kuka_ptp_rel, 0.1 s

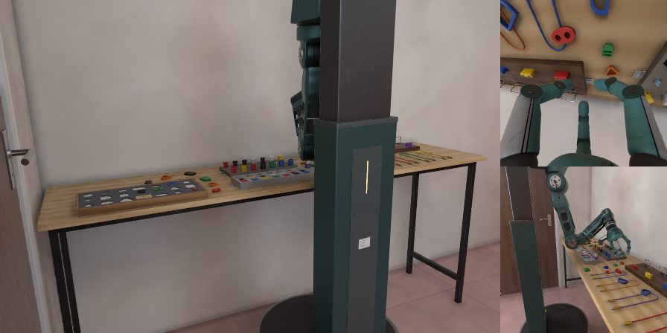R joints 24 7 128 -47 -110 -92, 390 -233 89, 39 -27 -88, 61 79 3, 40, tips 0 -28 152, 25 14 152, -25 14 152. Torso joints 615. Base. Camera -1042 831 426, 87 -44 -24, -46 -89 -3

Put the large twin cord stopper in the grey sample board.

PTP_REL {A1 3.58, A2 1.82, A3 -3.14, A4 1.87, A5 0.16, A6 -8.09}
GRIP(39.9)
